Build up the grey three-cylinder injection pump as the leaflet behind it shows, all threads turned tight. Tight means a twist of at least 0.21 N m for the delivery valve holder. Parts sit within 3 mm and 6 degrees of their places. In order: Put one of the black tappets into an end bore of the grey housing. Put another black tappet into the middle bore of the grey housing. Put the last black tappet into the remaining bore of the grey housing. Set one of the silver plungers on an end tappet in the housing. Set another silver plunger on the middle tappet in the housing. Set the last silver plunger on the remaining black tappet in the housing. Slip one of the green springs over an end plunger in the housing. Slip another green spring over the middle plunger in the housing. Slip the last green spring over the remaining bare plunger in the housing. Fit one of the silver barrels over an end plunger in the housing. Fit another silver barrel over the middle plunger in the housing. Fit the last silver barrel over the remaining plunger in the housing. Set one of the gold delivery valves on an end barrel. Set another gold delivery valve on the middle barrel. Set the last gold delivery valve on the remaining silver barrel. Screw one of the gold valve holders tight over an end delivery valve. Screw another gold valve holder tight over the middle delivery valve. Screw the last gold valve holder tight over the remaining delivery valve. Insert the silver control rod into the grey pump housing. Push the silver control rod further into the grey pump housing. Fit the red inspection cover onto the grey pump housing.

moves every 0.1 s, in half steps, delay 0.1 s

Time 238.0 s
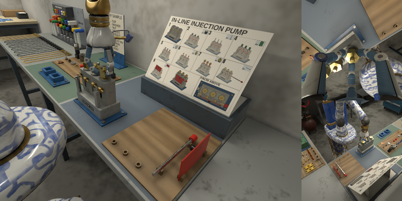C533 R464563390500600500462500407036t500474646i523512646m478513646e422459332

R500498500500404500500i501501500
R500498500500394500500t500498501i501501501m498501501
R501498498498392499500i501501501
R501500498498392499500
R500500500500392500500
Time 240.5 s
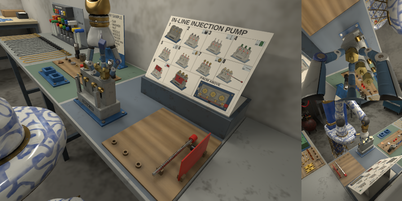C533 R464563390500600500401500515039t500473647i524514647m476514647e425459330

R500500500500454500500t500504499i494497498m506497498
R498500499500488500500t500512495i484491492m515491492
R500500500t500514494i482490490m516491491
Rt500509496i488493494m511494495
R500498500500522500500t500507497i490494495m509495496
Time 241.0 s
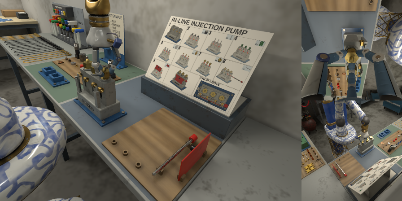C533 R464563389500600500403500474027t500478646i519511646m482510646e425459330

R500498500502564501500m508495496
R500498500502596501500i491494495
R500498500500606500500t500508497i489494495m509494496
R500498500500608500500t500510496i487493494m511493495
R500498500502608501500t500511495i485492493m512493494
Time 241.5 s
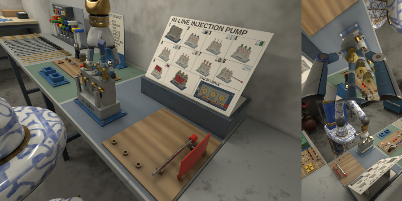C533 R464563389500600500407500536027t500478646i519510646m482511646e425459330

R500498500502606501500
R500498500500606500500i486492493
R500498500500608500500
R498498499503608499500
R498498499503608499500
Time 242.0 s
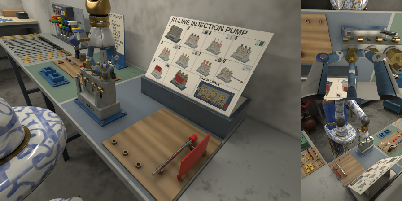C533 R464563389500600500483500598027t500478646i519510646m482510646e424459331

R500498500502608501500
R499498502502608501500m513492494
R497498501500608500500
R497498501502608501500
R500498500502608501500
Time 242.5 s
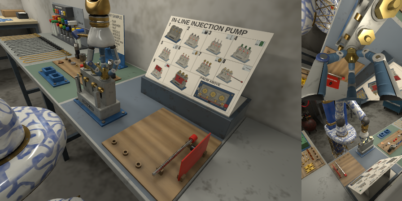C533 R464563389500600500576500565027t500478646i518511646m481511646e423459331

R500498500502608501500
R499498502502608501500
R497498501500606500500
R497498501500606500500
R499498502503608499500
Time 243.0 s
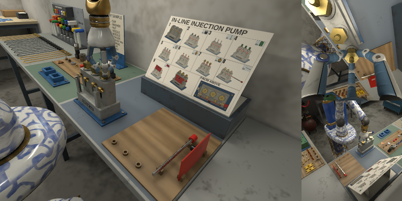C533 R464563389500600500595500469027t500479646i518511646m481511646e423459332

R499498502503608499500
R499498502502608501500
R499498502500608500500
R499498502500608500500
R499498502503606499500
